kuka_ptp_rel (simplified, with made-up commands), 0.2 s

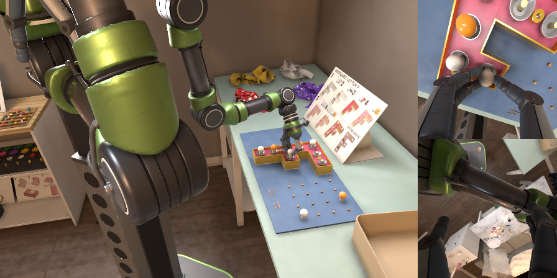R joints 29 79 128 20 115 -14, 234 -343 1600, 0 0 -100, 100 0 0, 126, tips 0 -75 146, 12 74 147, -12 74 147. L joints 55 1 87 39 -90 86, 354 497 884, -2 2 -100, 79 -62 -2, 14, tips 0 16 144, 12 -16 146, -12 -15 147. Torso joints 791. Base. Camera 624 -626 1736, -42 71 -56, 89 45 -9

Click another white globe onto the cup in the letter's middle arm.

R: PTP_REL {A1 -0.19, A2 0.02, A3 -0.01, A4 -0.11, A5 -0.05, A6 0.11}
L: PTP_REL {A1 0.04, A2 0.26, A3 -2.01, A4 0.03, A5 1.33, A6 -1.11}
L: GRIP(0.0)
